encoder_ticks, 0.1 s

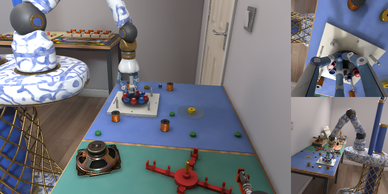R joints -61 46 -39 128 64 30 -24, 374 151 52, 0 -1 -100, 99 -11 0, 14, tips 0 -14 147, 14 8 147, -13 8 147. Torso joints 580. Base. Camera 547 -768 471, -10 90 -44, 99 11 1
1357,2567,1600,3505,2773,2385,1780,14,0,-14,147,14,8,147,-13,8,147,580,0,0,2048

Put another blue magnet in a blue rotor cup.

1356,2567,1600,3506,2773,2385,1780,16,0,-16,146,15,9,146,-14,9,146,580,0,0,2048
